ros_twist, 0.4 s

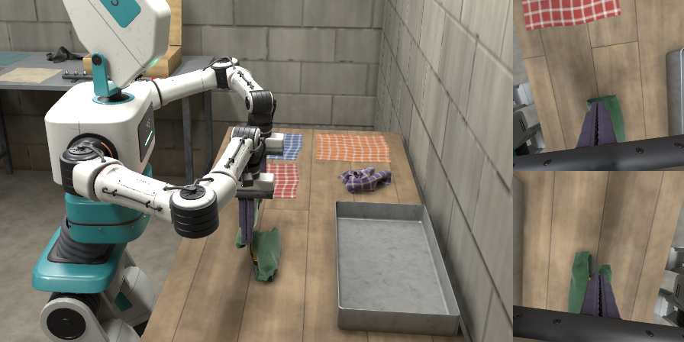R 398 -129 110, 0 0 -100, -100 10 0, 2. L 428 92 128, 0 0 -100, 100 -9 0, 2. Base. Camera 432 -1441 876, -1 91 -41, 100 1 0

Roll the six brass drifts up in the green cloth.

right_twist: {linear: {x: 0.009, y: -0.002, z: -0.006}, angular: {x: 0.00, y: 0.00, z: 0.00}}
right_gripper: {position: 0.000}
left_twist: {linear: {x: 0.011, y: -0.003, z: -0.005}, angular: {x: 0.00, y: 0.00, z: 0.00}}
left_gripper: {position: 0.004}
cmd_vel: {linear: {x: 0.000, y: 0.000}, angular: {z: 0.000}}
